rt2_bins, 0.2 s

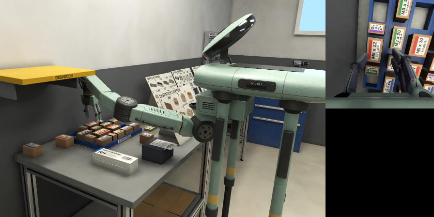R 875 31 102, 7 -20 -98, -99 -12 -4, 63. Base. Camera -152 1085 553, 46 -85 -26, -87 -49 4

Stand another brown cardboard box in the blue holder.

0 114 130 133 125 118 156 122 128 128 128
